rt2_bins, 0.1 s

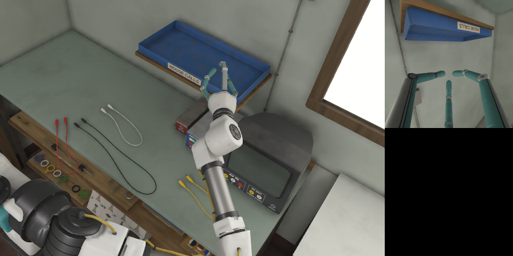R 689 -166 549, 82 57 -1, -47 68 56, 21, tips 0 -17 200, 15 9 200, -14 8 200. Base. Camera -145 -576 1283, 58 34 -74, 58 -81 8

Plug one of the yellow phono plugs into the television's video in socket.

0 128 123 123 118 120 130 223 128 128 128 128 128 128 128 128 128 128 128 128
